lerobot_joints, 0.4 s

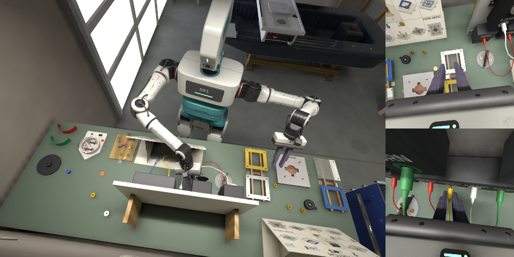R joints 91 8 -103 78 -98 55 66, 553 83 73, 29 30 -91, 19 -95 -26, 13. L joints 109 98 -78 125 -89 97 37, 372 448 268, 41 7 -91, 19 -98 1, 25. Torso joints 405. Base. Camera 837 113 1112, -52 -11 -85, -30 95 6
{"right_j1.pos": 91.2, "right_j2.pos": 7.8, "right_j3.pos": -103.0, "right_j4.pos": 78.3, "right_j5.pos": -97.9, "right_j6.pos": 55.4, "right_j7.pos": 66.3, "right_grip.pos": 10, "left_j1.pos": 109.2, "left_j2.pos": 97.8, "left_j3.pos": -78.5, "left_j4.pos": 125.4, "left_j5.pos": -89.5, "left_j6.pos": 96.7, "left_j7.pos": 37.4, "left_grip.pos": 19, "t1.pos": 404.6, "forward.pos": 0.0, "left.pos": 0.0, "turn_left.pos": 0.0}

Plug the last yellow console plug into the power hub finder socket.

{"right_j1.pos": 90.5, "right_j2.pos": 6.5, "right_j3.pos": -102.3, "right_j4.pos": 73.9, "right_j5.pos": -96.3, "right_j6.pos": 55.5, "right_j7.pos": 62.6, "right_grip.pos": 0, "left_j1.pos": 109.1, "left_j2.pos": 97.6, "left_j3.pos": -78.6, "left_j4.pos": 125.1, "left_j5.pos": -89.6, "left_j6.pos": 96.5, "left_j7.pos": 37.4, "left_grip.pos": 19, "t1.pos": 404.6, "forward.pos": 0.0, "left.pos": 0.0, "turn_left.pos": 0.0}
